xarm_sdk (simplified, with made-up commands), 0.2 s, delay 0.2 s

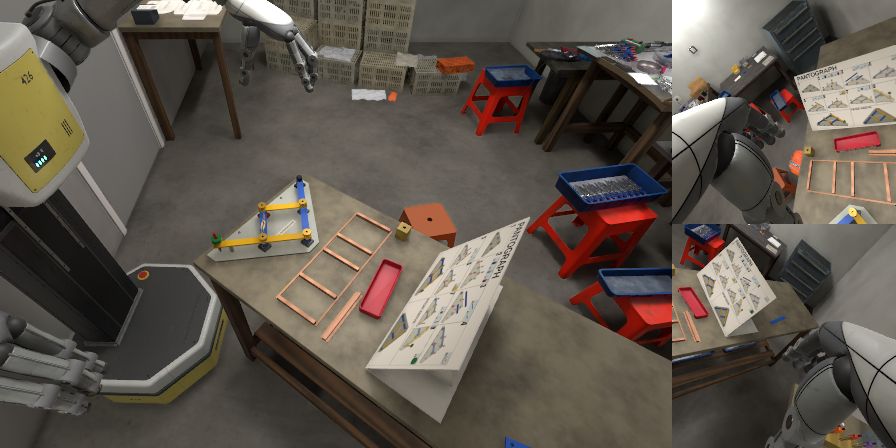R 461 -519 462, 0 0 -100, 100 0 0, 104, tips 9 -10 133, 25 112 135, 7 113 135, -11 113 131. L 643 -11 517, 0 0 -100, -100 0 0, 104, tips 9 10 133, 25 -112 135, 6 -113 135, -11 -113 131. Base. Camera 756 -626 822, 1 66 -75, 100 2 3
right.set_servo_cartesian([460.6, -518.6, 462.3, -179.9, -0.1, 90.0])
right.set_gripper_position(850)
right.move_thumb(8.8, -9.9, 133.1)
right.move_index(24.9, 112.2, 134.9)
right.move_middle(6.5, 112.7, 135.3)
right.move_ring(-11.4, 113.1, 131.4)
left.set_servo_cartesian([642.7, -11.0, 516.9, 180.0, 0.1, -90.0])
left.set_gripper_position(850)
left.move_thumb(8.8, 9.9, 133.1)
left.move_index(24.9, -112.5, 134.8)
left.move_middle(6.5, -112.6, 135.3)
left.move_ring(-11.4, -113.3, 131.3)
base.move(0.0, 0.0, 0.0)

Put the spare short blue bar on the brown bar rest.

right.set_servo_cartesian([461.4, -518.2, 462.2, -179.9, 0.0, 90.0])
left.set_servo_cartesian([643.6, -10.5, 516.4, 179.9, 0.1, -90.0])
base.move(-2.1, -77.9, 3.1)
